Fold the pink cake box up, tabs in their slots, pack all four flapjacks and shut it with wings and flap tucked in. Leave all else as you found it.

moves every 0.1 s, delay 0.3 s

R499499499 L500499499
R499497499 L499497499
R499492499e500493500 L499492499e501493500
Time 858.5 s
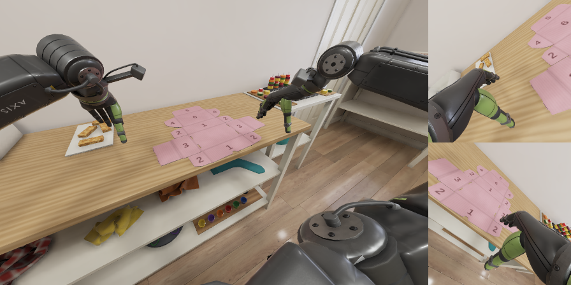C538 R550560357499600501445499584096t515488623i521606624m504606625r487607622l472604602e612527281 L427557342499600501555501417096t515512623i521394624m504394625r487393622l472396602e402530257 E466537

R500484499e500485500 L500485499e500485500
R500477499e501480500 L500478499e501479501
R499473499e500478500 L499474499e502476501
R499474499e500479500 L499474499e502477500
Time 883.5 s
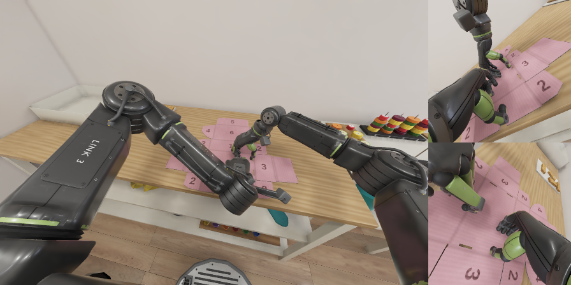C544 R533618352520598494407520531041t515519624i521574625m504575626r488576622l472578609e593566292 L523608324504597526481526405031t515484608i515420610m506456574r490460566l479461559e452537317 E508543

L465510480500495500500e491504501
R501515498i500521500m500501500 L458520486500493501500e487509503
Ri500521500 L457525494499491503500e487514503
L465525500498492503500e486516503
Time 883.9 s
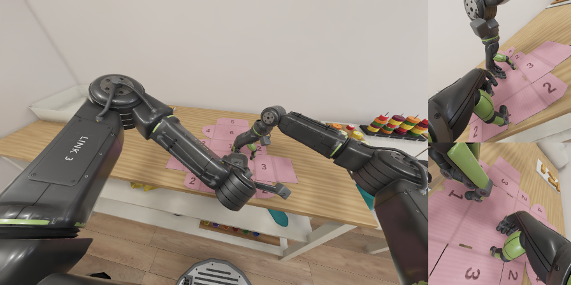C544 R533618352519598494407520531041t515519624i521574625m504575625r488576622l472578609e593566292 L516606319504597526484526405033t515486609i515420610m506456574r490460566l479461559e449536318 E508543

Ri500522500 L476521505499495502500e488512502
L487514506
L495506504
Ri500523500
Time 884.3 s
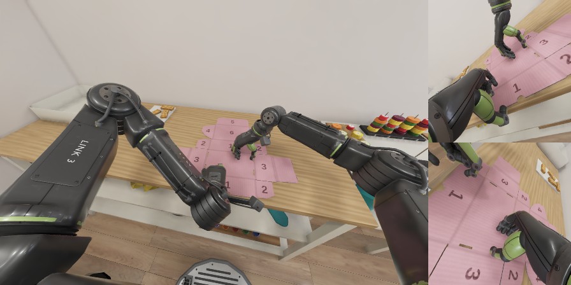C544 R533618352519598494407520531041t515519624i521574625m504575625r488576622l472578609e594566292 L500616317498597525494525403033t515486609i515420610m506456574r490460566l479461559e443542319 E508543

hold
hold
hold
hold
L499500502
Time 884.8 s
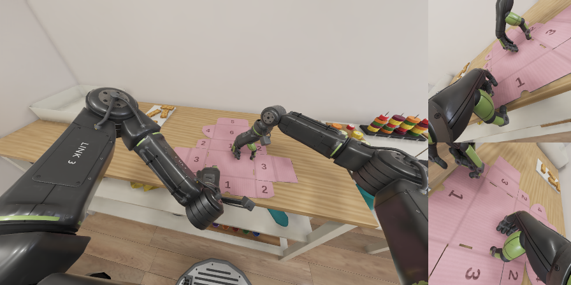C544 R533617352520598494407520531041t515519624i521574625m504575625r488576622l472578609e594566292 L498618318498597525494525403033t515486609i515420610m506456574r490460566l479461559e442543319 E508543

hold
Ri499523500
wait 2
R501516498 L511500500500502499500
R501517498 L523500499500504499500
L535500497500506498500e527501500
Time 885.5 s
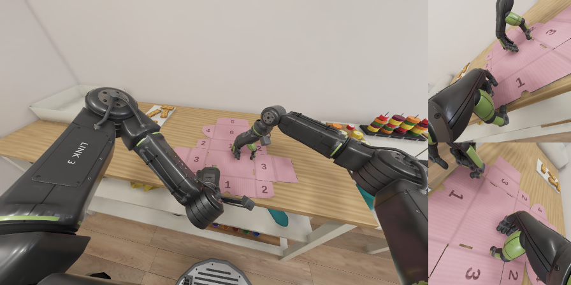C544 R533617352520598494407520531041t515519624i521574625m504575625r488576622l472578609e594566292 L498618318498597525494525403033t515486609i515420610m506456574r490460566l479461559e442543319 E508543

Ri500523500m499502501 L541500497500508498500
L539500497501508498500
L532502498501506499500
L519506499500504499500
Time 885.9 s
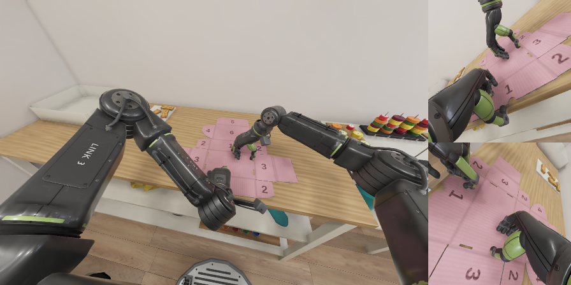C544 R533618352519598494407520531041t515519624i521574625m504575625r488576622l472578609e593566292 L512619317502597526487525404033t515486609i515420610m506456574r490460566l479461559e452544319 E508543

Ri501523500 L508510500
Rm500502501 L501508502
L500503505e501497500
L499502507e499497500
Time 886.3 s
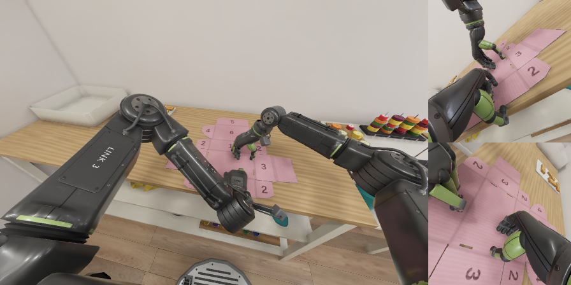C544 R532618352519598495407520531041t515519624i521574625m504575625r488576622l472578609e593566292 L522621316504597526481526405033t515486609i515420610m506456574r490460566l479461559e458547318 E508543

L499502508t501501501
L499502508
L499502508e494506502
Ri501523501 L499502508e493511502
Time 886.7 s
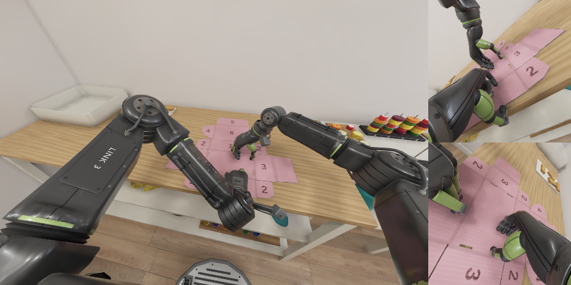C544 R533618352519598495407520531041t515519624i521574625m504575625r488576622l472578609e593566293 L522621317504597525481526405033t515486609i515420610m506456574r490460566l479461559e458546319 E508543

Rm500502501 L499502509e492512502
Ri502522501e497503501 Le495508500
Ri502523500 Lt501497500
hold
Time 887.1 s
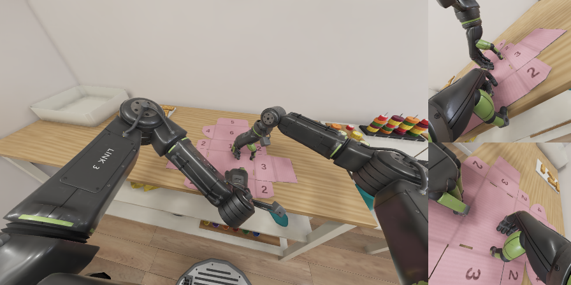C544 R533617353519598495407520532041t515519624i521574626m504575626r488576622l472578609e594566293 L522621318504597525480525405036t515489610i515420610m506456574r490460566l479461559e456549320 E508543

Rm500501500
Ri502523499 Lt501496499
L499502508t501495499
L499501508
Ri502523500 L499500508
L500499508t500494499
Ri502524500 L500499508
Rm500501500 L500498508t500493498
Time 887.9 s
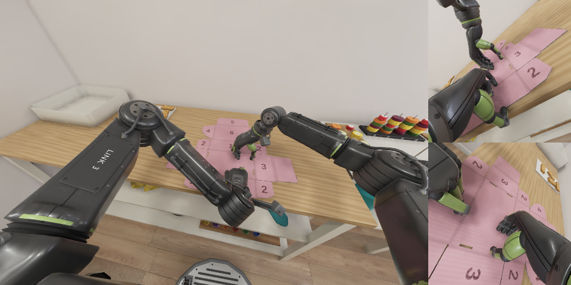C544 R533618353519598495407520532042t515519624i521574625m504576625r488576622l472578609e594566293 L522621319504597525480525405036t516489610i515420610m506456574r490460566l479461559e455550320 E508543

Rm500500501 L499497508
Rm500500501 L499496508t500492497
L500496508
L500496508t500491497
Ri502524500
Rm499500500 Lt500491496
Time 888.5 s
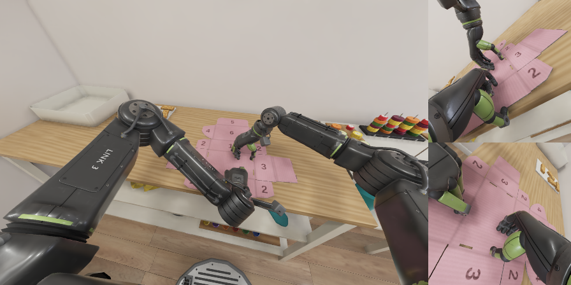C544 R533618353519598495407520532042t515519624i521574625m504576625r488576622l472578609e594566293 L522620319504597525480525405036t516489610i515420610m506456574r490460566l479461559e455549319 E508543

hold
hold
Lt501491496
R501518497m501500500 Lt500492496
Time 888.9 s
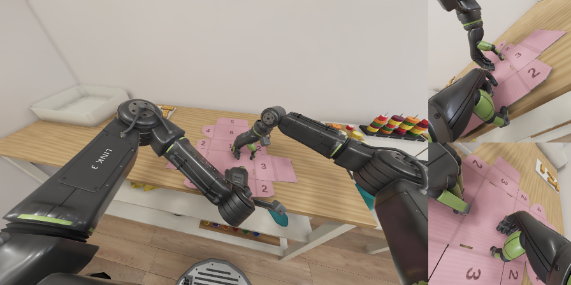C544 R533618353519598495407520532042t515519624i521575625m504575626r488576622l472578609e594566293 L522620319504597525480525405035t516488609i515420610m506456574r490460566l479461559e455549319 E508543

L500496509t500492497
Ri504521500 L500495508
L500493509501498499500
Ri504520500 L499492509t500494498
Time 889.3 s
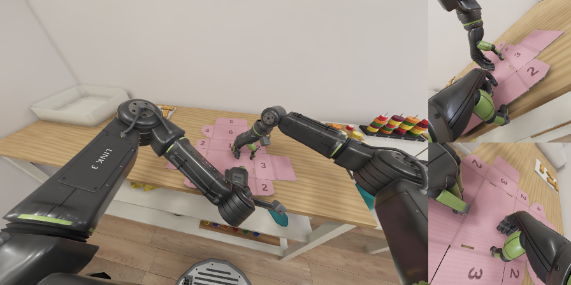C544 R533618353519598495407520532043t515519624i520577625m504575626r488576622l472578609e594566293 L522620319504597525480525405032t517485608i515420610m506456574r490460566l479461559e455549319 E508543

Ri504519500 L499490509t501495498
L500489509
Ri504518500 L500488510e497489499
Ri504518500 L500487511t501495499
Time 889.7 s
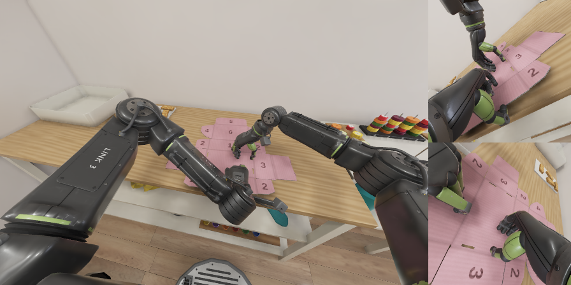C544 R533618353519598495407519532043t515519624i520578626m504575626r488576622l472578609e594566293 L522617319504597525481525405033t517486608i515420610m506456574r490460566l479461559e454548319 E508543

Ri504517500 L500487508t498503502
L500486508t498505502
L499486509t498505502
Ri503517500 L499487510
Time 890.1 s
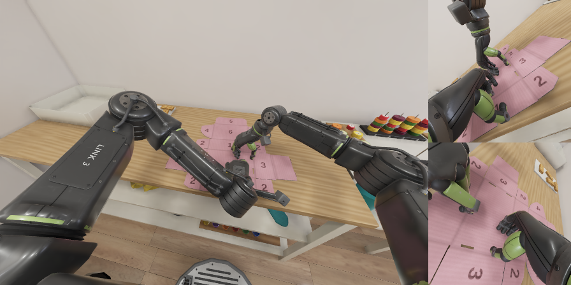C544 R533617353518598495407519532043t515519624i521577626m504575626r488576622l472578609e594565292 L522612322505597526482526405028t518481607i515420610m506456574r490460566l479461559e452543318 E508543

L495489500
Ri503517500 L487491486500499500500
Ri502516501 L474501479500496500500e494498500
L462513481500494500500e488505501
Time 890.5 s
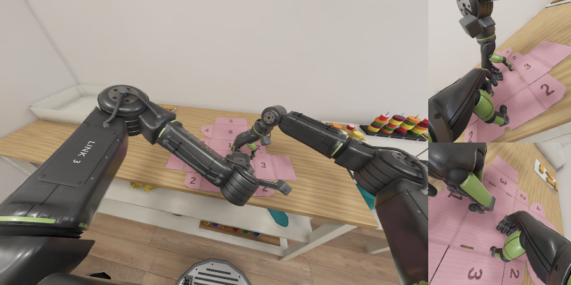C544 R533617353518598495407519532042t515519624i522576625m504575626r488576622l472578609e594565292 L523606325505597526482526405033t516486609i515420610m506456574r490460566l479461559e450540318 E508543

L458522487500493501500e483512503
L459526494499493502500e482517502
Ri502516501 L468524501499495502500e483514501
L479519506500497501500e487511500
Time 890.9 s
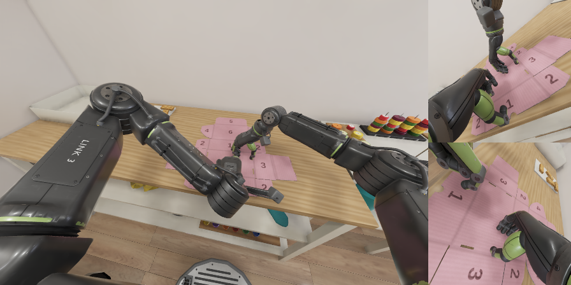C544 R533617353518598495407519532042t515519624i521576625m504575626r488576622l472578609e594566292 L510609318503596526488526404033t516487609i515420610m506456574r490460566l479461559e445542319 E508543

Ri503516501 L490511505e493506500
hold
Ri503515501
hold
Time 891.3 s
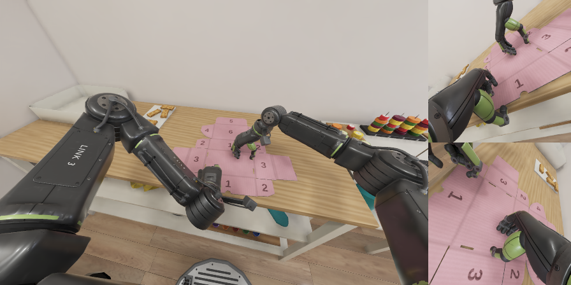C544 R533617353519598495407519532042t515519624i521576625m504575626r488576622l472578609e594565292 L499618318500597526494526404033t516487609i515420610m506456574r490460566l479461559e439547319 E508543

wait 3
L500499500500500499500
hold
Ri502515502
hold
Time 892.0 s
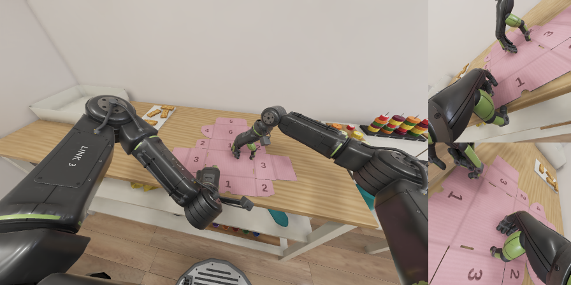C544 R533618353519598495407519532042t515519624i521576625m504575626r488576622l472578609e594566292 L498619318500597526494526404033t516487609i515420610m506456574r490460566l479461559e439547319 E508543

Ri502515502
R503516494 L500500498501498501500
R503512492i503515500 L500500493504495502500
R502509489 L501499488507492502500
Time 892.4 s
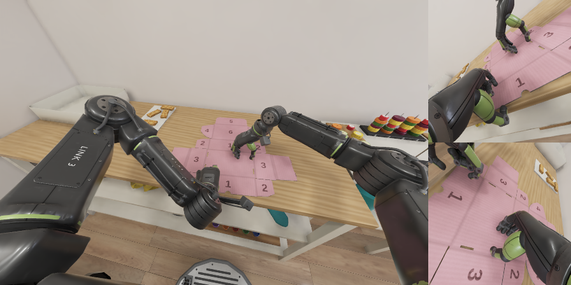C544 R533617353518598495407519532042t515519624i521575626m504575626r488576622l472578609e594566292 L498619318500597526494526404033t516487609i515420610m506456574r490460566l479461559e439547319 E508543

R501508486 L502498484509492501500e540509499
R499508483i503511500 L502498483510493500500e550490496
R499508482i502506500 L501499485508495499500e550480491
R500509481i502502500 L500498490506496499500e539480490
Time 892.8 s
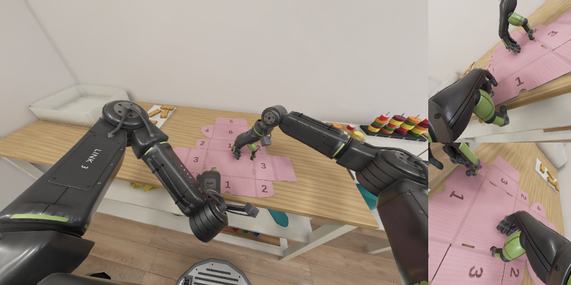C544 R533617350520598494407520532045t515519624i522582626m504575626r488576622l472578609e595565290 L499618314496594534503534406033t516487609i515420610m506456574r490460566l479461559e450551318 E508543

R500509482i502499500 Le519489494
R499510484i502496500 L499499499501499500500
R501512492i501494500
R502514497i501493501
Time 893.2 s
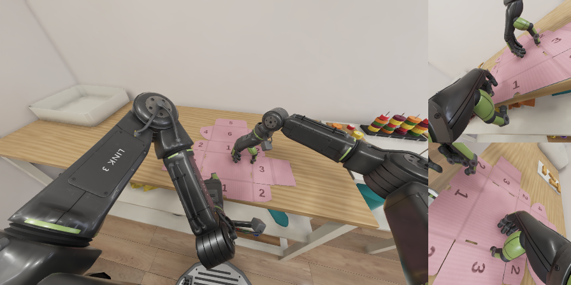C544 R532617344520598495407520532047t515519624i522586626m504575626r488576622l472578609e598565289 L499618310495590543508543410033t516487609i515420610m506456574r490460566l479461559e466544316 E508543

R503515498i500493501
R505516497i500493501
Ri499493500
hold
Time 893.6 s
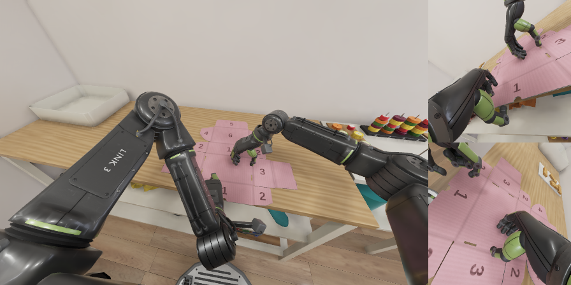C544 R531617344519598495407519532044t515519624i522580626m504575626r488576622l472578609e599566289 L499618310495590543509543410033t516487609i515420610m506456574r490460566l479461559e467544316 E508543

Ri499493500
hold
hold
hold
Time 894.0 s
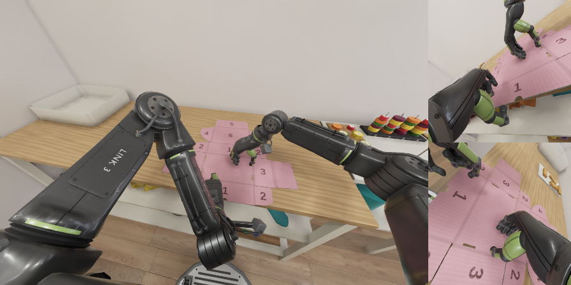C544 R531618344518598495407519531042t515519624i522576625m504575626r488576622l472578609e599566289 L499618310495590543509543410033t516487609i515420610m506456574r490460566l479461559e467544316 E508543

L501500499
hold
Ri499498501
hold
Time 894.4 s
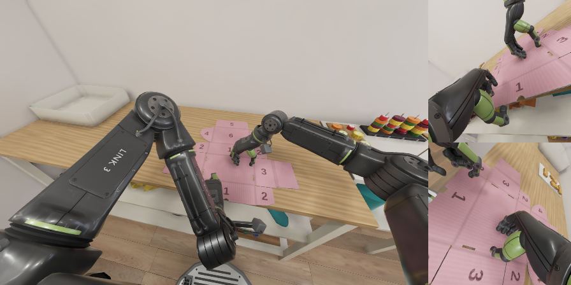C544 R531618344519598495407519531040t515519624i521573625m504575625r488576622l472578609e599566289 L499618310495590543509543410033t516487609i515420610m506456574r490460566l479461559e467544316 E508543

Ri499500501
hold
Ri500502501
R506515497i500503501m499502500 L500505502500501500500
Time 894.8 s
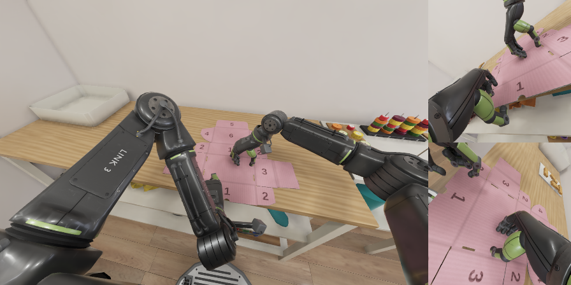C544 R531618344519598494407520531039t515519624i521571625m504574625r488576622l472578609e599566289 L499618310495590543509543410033t516487609i515420610m506456574r490460566l479461559e467544316 E508543

R506518497i500504501 L499513504500503499500e493513503
R507519497 L499516507e488518505
Ri500506501m500503501 L500514511e485518505
Ri500507501 L501506511499500500500e485509504
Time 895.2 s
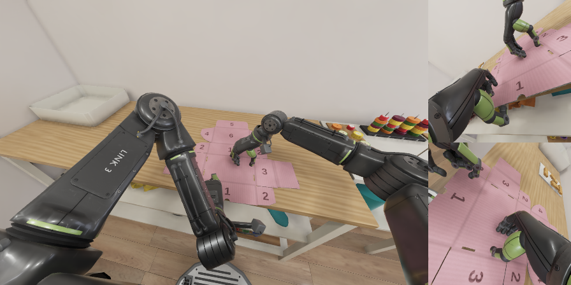C544 R531618344519598495407519531039t515519624i521571625m504574625r488576622l472578609e598566289 L499621311496590543507543410033t516487609i515420610m506456574r490460566l479461559e466546317 E508543

Ri500508502m500504502 L501497509
R507518497i500509502 L502490507497500500500
Ri499510502m500505502 L502489506496500500500
L501488507496500499500
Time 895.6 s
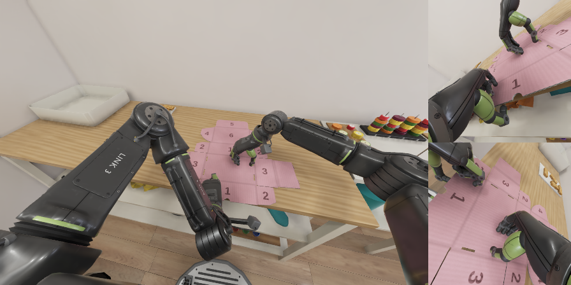C544 R531618344519598495407519531039t515519624i521571624m504574624r488576622l472578609e599566289 L499623315497591542507542410033t516487609i515420610m506456574r490460566l479461559e460550318 E508543

R507518497i500511502 L501488508495500499500
Ri500512503m500505503 L501486509494501500500
Ri500513503 L502483510494502500500t499498499
L502485509495502499500
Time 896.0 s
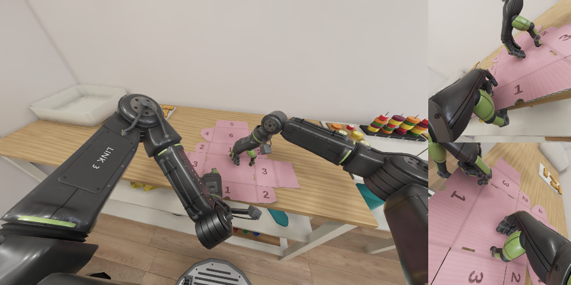C544 R531618344519598495407519531039t515519624i521571624m504574624r488576622l472578609e598566289 L499619317497593536507536407035t516488610i515420610m506456574r490460566l479461559e454545319 E508543

Ri500514502m501505502 Le492489498
Ri500515501
Lt500497498
Ri499516501 L500499502
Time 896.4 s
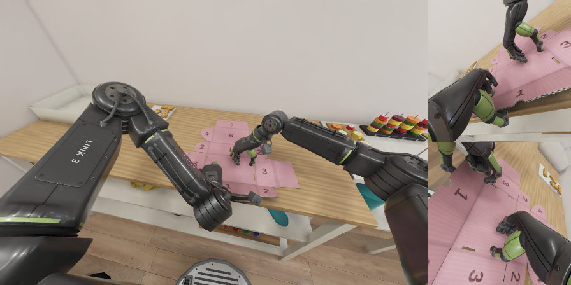C544 R531618344519598495407519531040t515519624i521572625m504575625r488576622l472578609e599566289 L500614320498595530505530405035t515488610i515420610m506456574r490460566l479461559e448539318 E508543

L501494506498501500500
Ri499516501m500504502 L503487513496502500500
Ri499517501 L504483519497504500500
L504483523499505500500
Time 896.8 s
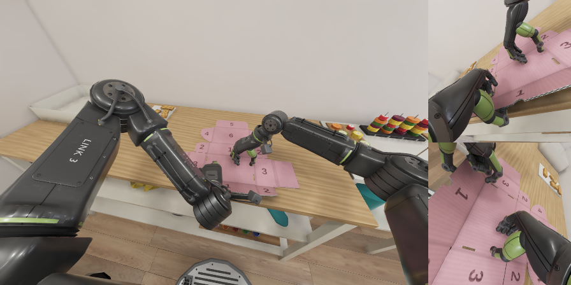C544 R531618344518598495407519531040t515519624i521573625m504576625r488576622l472578609e599566289 L500613320498596529504529404034t515487609i515420610m506456574r490460566l479461559e447538318 E508543

Ri499518501 L505487526499504500500
L505491528499504500500e485491496
Ri499519501 L505495530500504499500e488494497
L505499530500503499500e490499499
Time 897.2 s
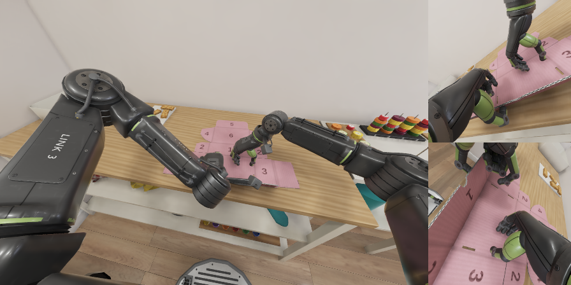C544 R531618344519598495407519531040t515519624i521573625m504576625r488576622l472578609e599566289 L502607329500596526497526404033t515487609i515420610m506456574r490460566l479461559e439532317 E508543

Ri499520501 L504504528500502500500t501498500e495503500
Rm500503502 L503511525e499507502
L503516521
Ri499521500 L502519518
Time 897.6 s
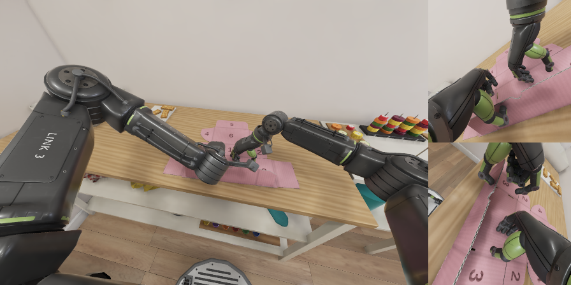C544 R531618344519598495407519531041t515519624i521573625m504576625r488576622l472578609e599566289 L504606340501596526494526404033t515487609i515420610m506456574r490460566l479461559e435531316 E508543

L501521515
Ri499521500m501502502 L500524514
Rm501501502 L500515512
Rm501500502 L498499510t504500502e499496499
